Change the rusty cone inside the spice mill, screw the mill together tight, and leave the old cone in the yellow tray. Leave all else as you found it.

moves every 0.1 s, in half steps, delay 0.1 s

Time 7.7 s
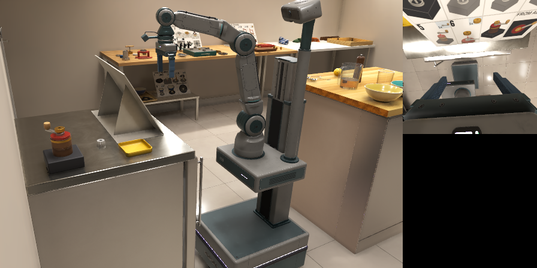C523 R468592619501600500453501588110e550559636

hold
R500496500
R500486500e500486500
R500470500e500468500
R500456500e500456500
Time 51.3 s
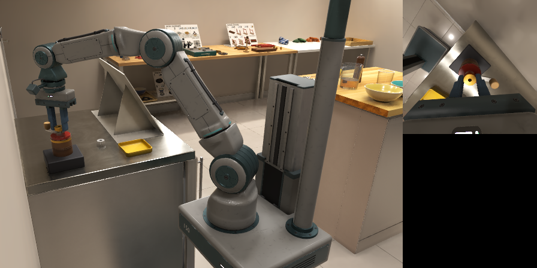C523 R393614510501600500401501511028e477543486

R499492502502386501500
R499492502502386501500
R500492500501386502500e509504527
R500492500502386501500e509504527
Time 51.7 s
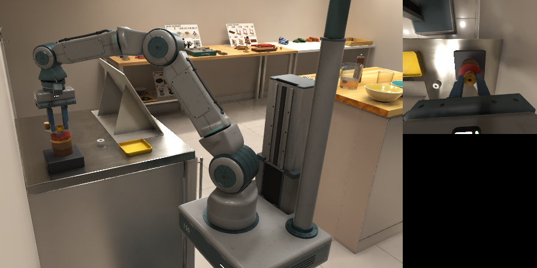C523 R393614510501600500423500436028e478543490

R500492500502392501500
R500498500500430500500
R500500500498472499500
hold
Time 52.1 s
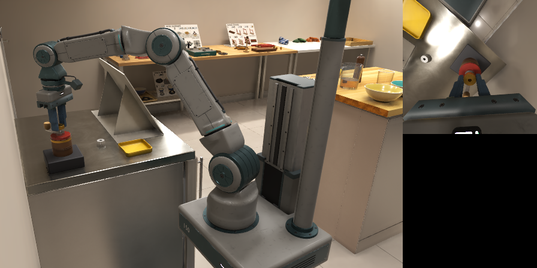C523 R393612510500600500473500404028e479544495

hold
R500480500500504500500
R505460504500512500500
R524458511500538500500
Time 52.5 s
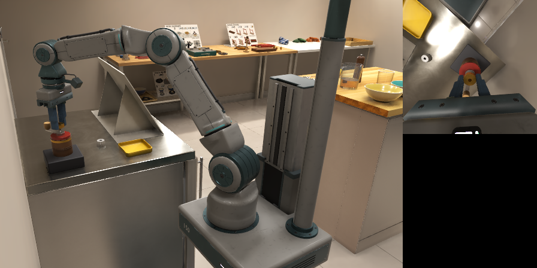C523 R393609510500600500470500405028e479544494

R548476522500566500500
R565508533500590500500
R572538538500602500500
R569564535498608499500
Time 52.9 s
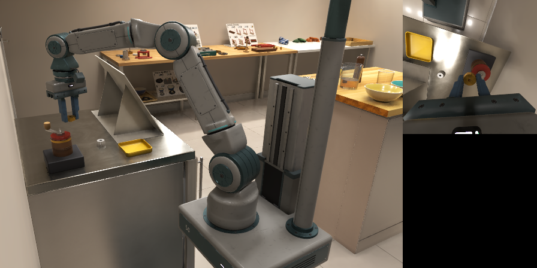C523 R403608515500600500430500429028e486539492

R562576530500608500500
R549586525500608500500
R538592519500608500500
R527594514500604500500
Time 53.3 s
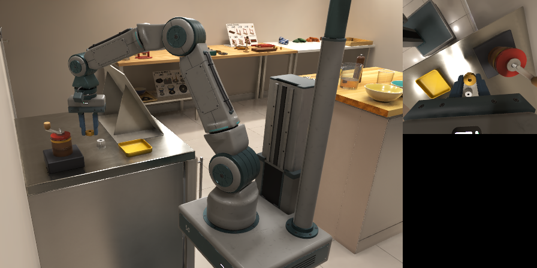C523 R414624521500600500400500497028e491536489

R518588509500596500500
R509570505499576502500
R504552501499554502500
R500530500500528500500
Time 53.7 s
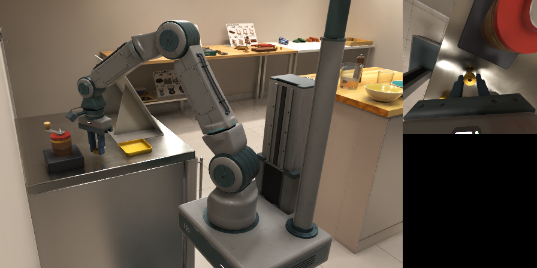C523 R418640522500600500417500555028e487537489

R500516500
hold
hold
hold
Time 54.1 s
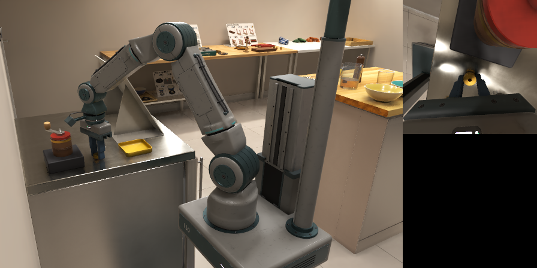C523 R418644522500600500421500562028e485539489

R500500500500500500516
hold
hold
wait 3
R501474498500512500500
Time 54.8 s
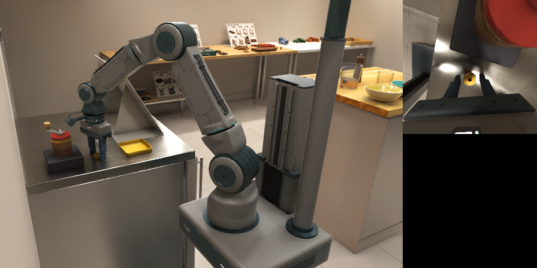C523 R418644523500600500421500562044e485539489

R497446497500528500500
R484416491499560502500
R467400484499588502500
R451398475500604500500
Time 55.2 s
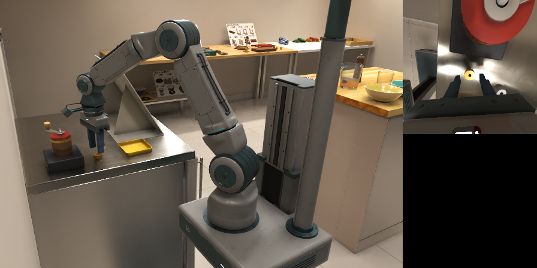C523 R416632521500600500442500582044e488536484

R439404468498608499497
R428418462498608499500
R422430461498602499500
R431452464500584500500e455526491
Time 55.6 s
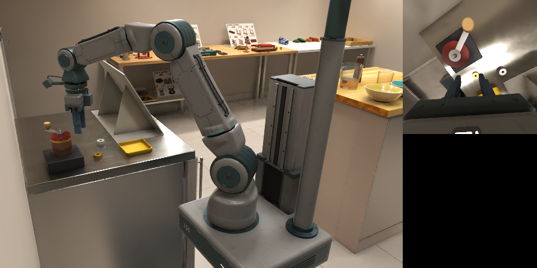C523 R405614516500600500504500600041e483537480

R446472472500562500500e462522495
R467492484499538502500
R481502493499520502500
R494506498500508500500
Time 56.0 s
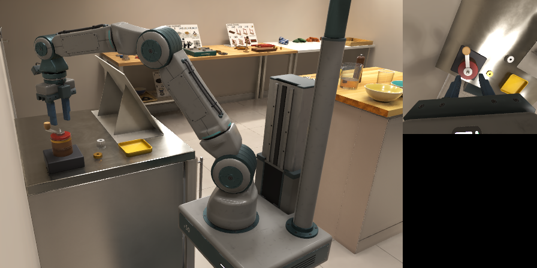C523 R393607510500600500549500587041e475541478

hold
R500502500500500500500
hold
hold
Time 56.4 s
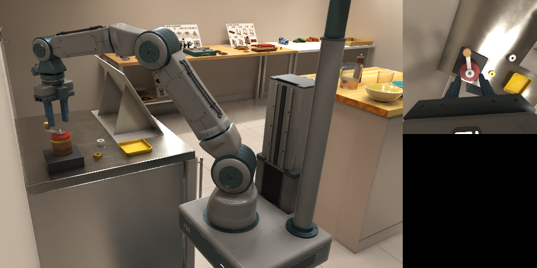C523 R392608510500600500552500585041e475542478

R501516498
R501532498
R501540498
R500536500
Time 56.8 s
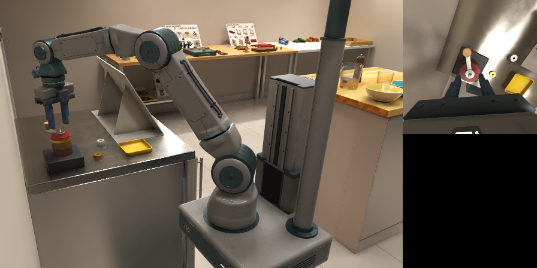C523 R393612510500600500552500585041e474542478

R500526500
R500516500
hold
hold
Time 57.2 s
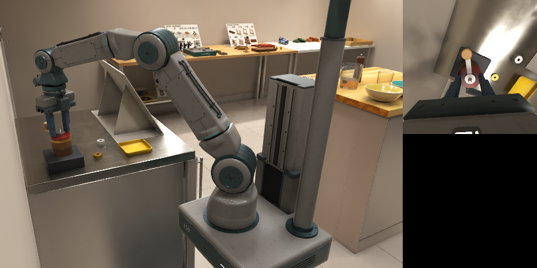C523 R393617510500600500552500585041e474543478

R500500500500500500460
hold
hold
hold
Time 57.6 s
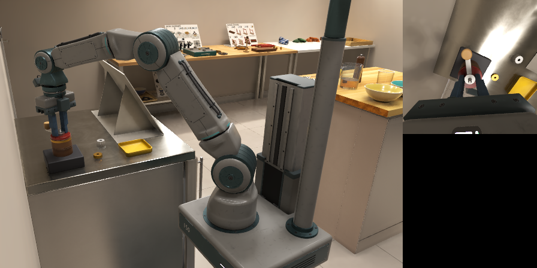C523 R393617510500600500552500585025e474543478

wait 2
R500474500
R500448500
R501430504
R500438515
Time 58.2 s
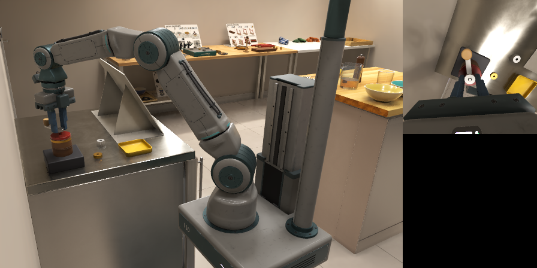C523 R392612510500600500552500585025e474542478

R494476544500498500500
R488520569500496500500
R486558585500496500500
R486576585500494500500
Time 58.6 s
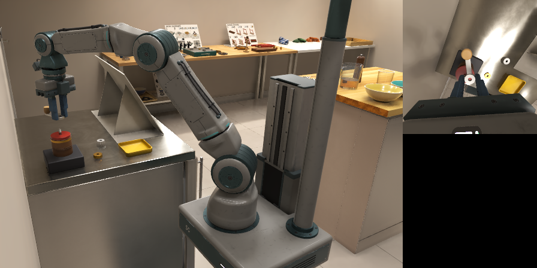C523 R391608519500600500551500586025e471546484

R488588578500494500500
R490596572500494500500
R491600560500494500500
R492600548
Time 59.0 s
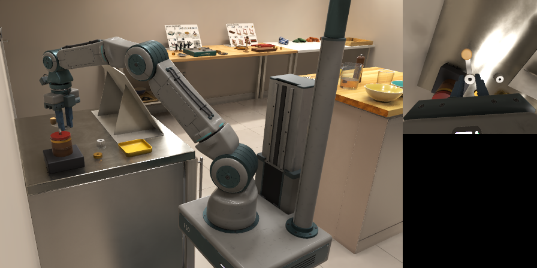C523 R389626535501600499547500588025e464556493

R496584530501496502500
R497564516
R501538504502498501500
R500522500
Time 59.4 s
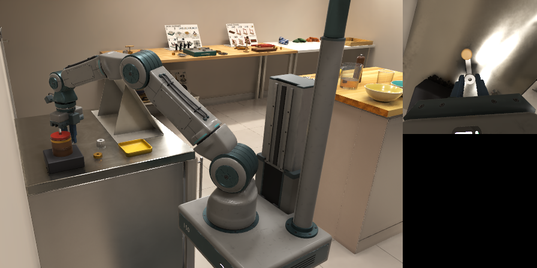C523 R388641541500600500545500589025e461560496

R500508500
hold
hold
hold
R500500500500500500517
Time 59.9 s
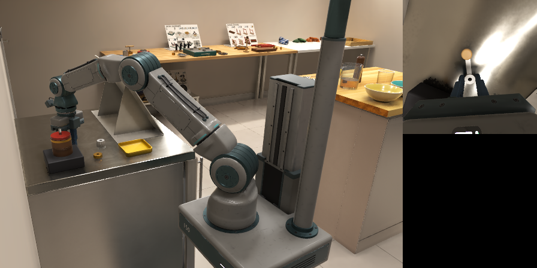C523 R388644541500600500545500589025e460561496

hold
hold
hold
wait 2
R501478498
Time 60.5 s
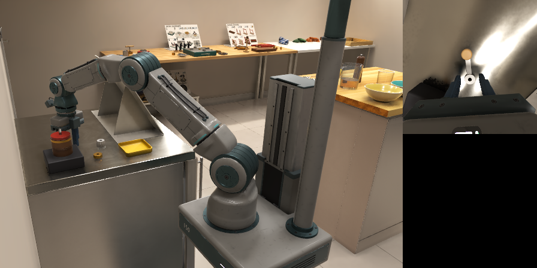C523 R388644541500600500545500589042e460561496

R501452498
R501418496500498500500
R502402492500496500500
R504396472500494500500
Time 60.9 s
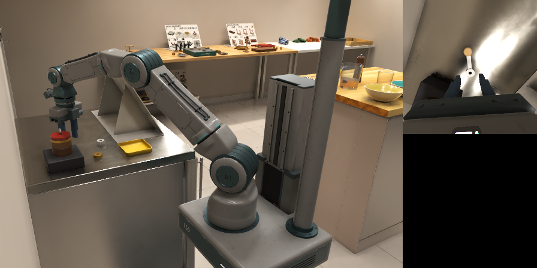C523 R388630540500600500544500590042e463557495

R508404450500492500538
R510418428500490500500
R514432415500490500500
R515450406500492500500
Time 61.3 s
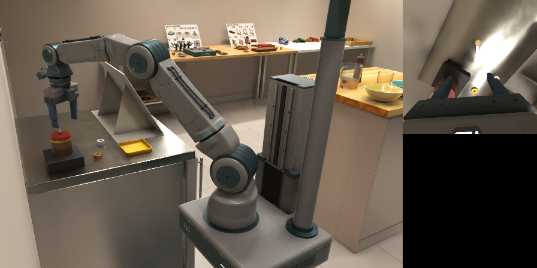C523 R390614529500600500539500592080e467551489

R515464406500492500500
R511484424498492499500
R508496444
R504506470
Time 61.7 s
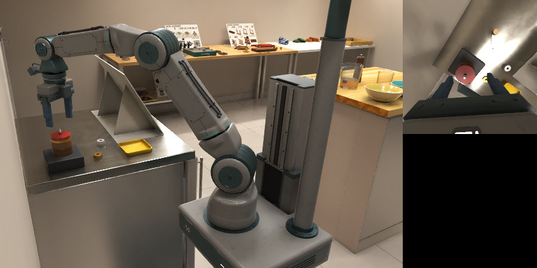C523 R392608513500600500534500594080e474543480

R503508484500498500500
hold
hold
hold
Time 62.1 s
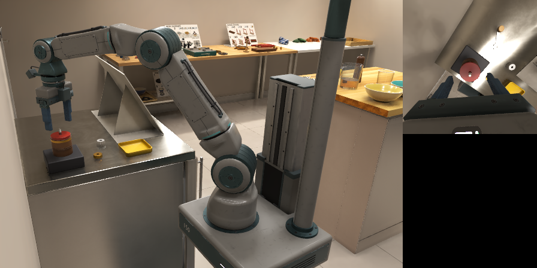C523 R393609510500600500533500595080e475542478

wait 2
R500516500
R498536499
R498558499
R498568499
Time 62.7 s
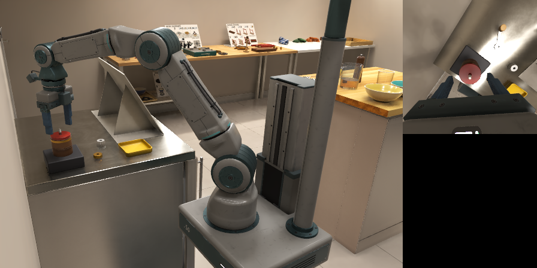C523 R392614510500600500533500595080e475542478

R500560500
R500544500
R502526501
R500514500
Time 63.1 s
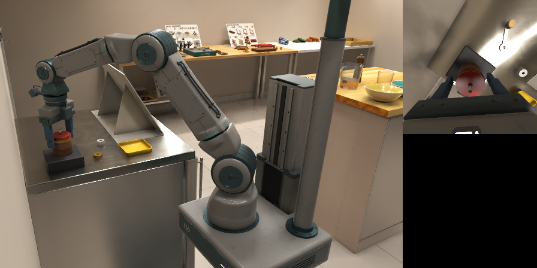C523 R392625510500600500533500594080e473544479

hold
R500502500
R500500500500500500460
R500500500500500500460
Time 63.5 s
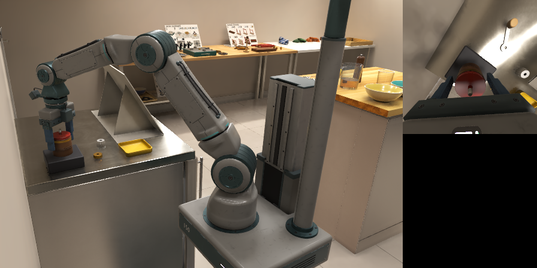C523 R392626510500600500533500594075e472544479

R500500500500500500460
R500500500500500500490
R500500500500500500490
R500500500500500500490
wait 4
R500474500
R500446500
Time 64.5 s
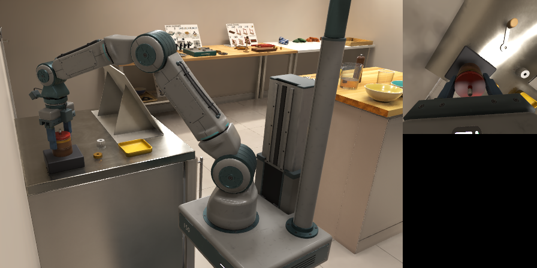C523 R392626510500600500533500594061e472544479

R502412501
R502396501
R497394503500504500500
R491410510501508498500
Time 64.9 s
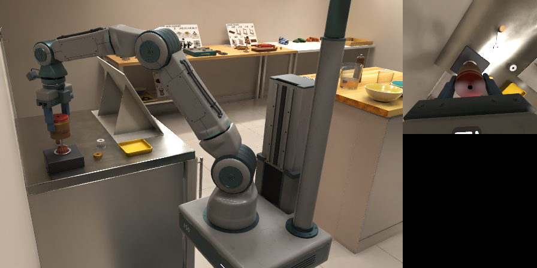C523 R392606510499600500533500594061e475542478

R470452533501516498500
R450496556500524500500
R439542568498530499500
R439570566498532499500
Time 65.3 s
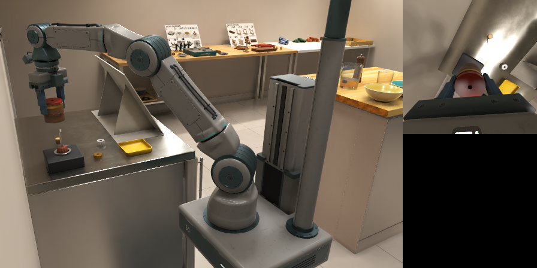C523 R386601517500600500545500589061e468547482

R448590556500532500500
R459600547501532502500
R470604531501532502500
R479602521501530502500
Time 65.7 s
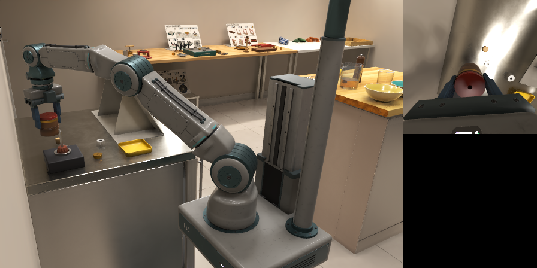C523 R376619528500600500564500577061e456563489

R488586511500524500500e489524509
R496564505500518500500
R499538502
R500520500
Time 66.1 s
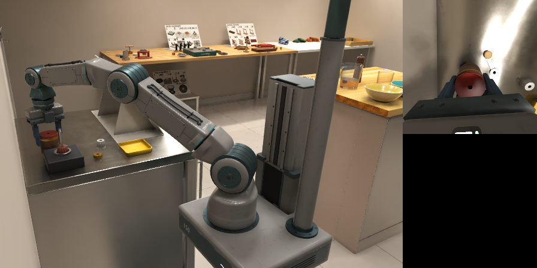C523 R374636530501600500575500566061e453569491

hold
hold
hold
R500502500500500500519
hold
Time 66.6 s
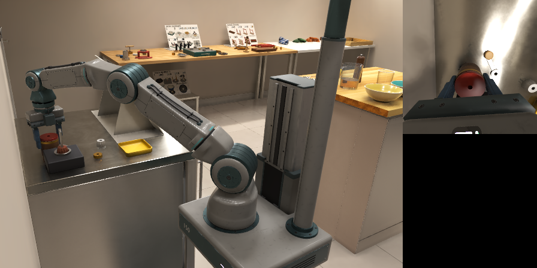C523 R374637530500600500575500566061e452569491

hold
hold
hold
hold
R500476500
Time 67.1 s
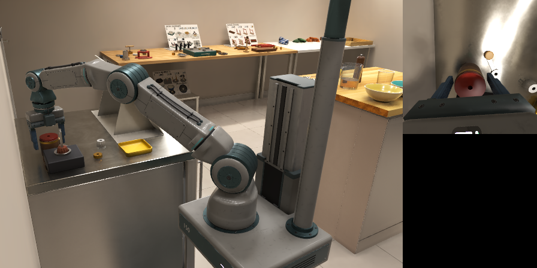C523 R374637530500600500575500566080e452569491

R501452498
R503426497500496500500
R509416492500488500500
R521418479500476500500
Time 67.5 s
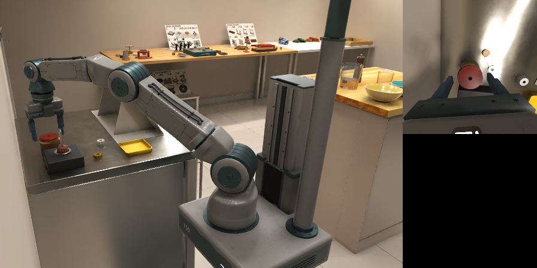C523 R374627530500600500574500567080e453568491

R536430462500466500500
R547444447500462500500
R552454442500462500467
R553464440500464500500
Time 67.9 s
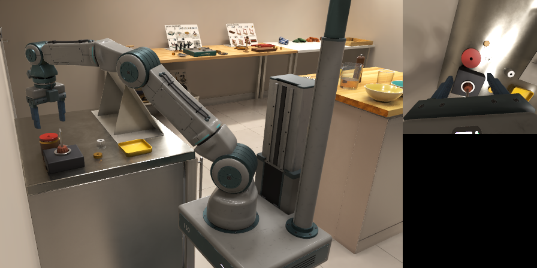C523 R383612520500600500554500584060e464552485

R552472444501466498500
R542484454501472498500
R531496465501480498500
R518504480500488500500
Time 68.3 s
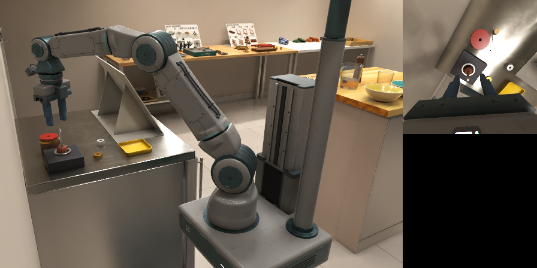C523 R391608512500600500537500593047e472544480

R509508490498494499500
hold
hold
R500500500500500500500
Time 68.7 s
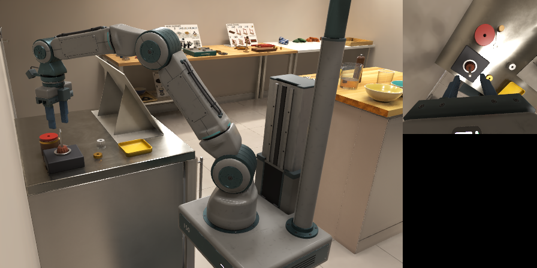C523 R393610510500600500533500594047e475542479

hold
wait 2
R500520500
R500544500
R500574500
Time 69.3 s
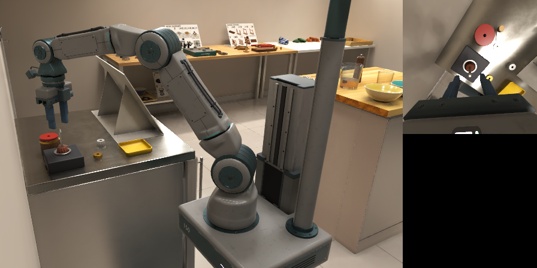C523 R393611510500600500533500594047e475542479

R500588500
R500580500
R500560500
R500536500
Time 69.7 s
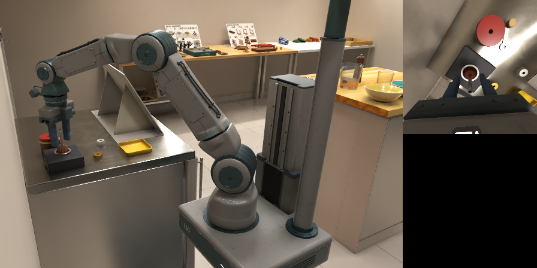C523 R393627510500600500533500594047e472544479

R500520500
R500508500
hold
hold
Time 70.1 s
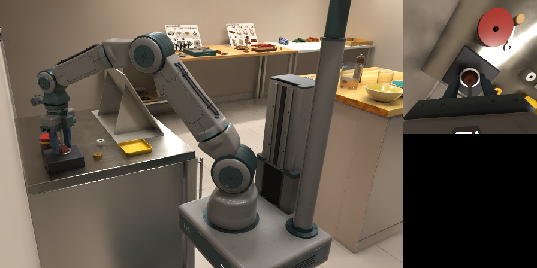C523 R393632510500600500533500594047e471545480

R500500500500500500460
R500500500500500500460
R500500500500500500467
hold
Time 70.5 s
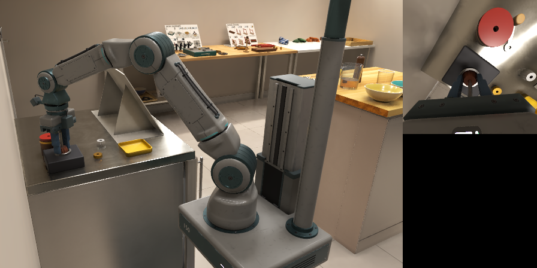C523 R393632510500600500533500594033e471545480

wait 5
R502478501
R502452501
R500420500
R500402500
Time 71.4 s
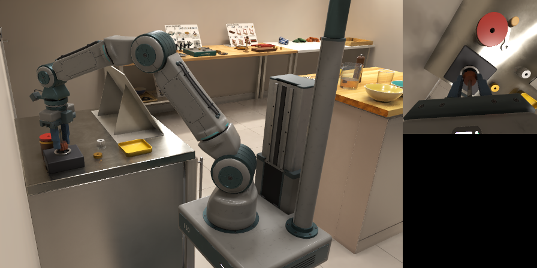C523 R393623510500600500533500594033e473543479

R500400500
R506412502
R528444512
R550478527
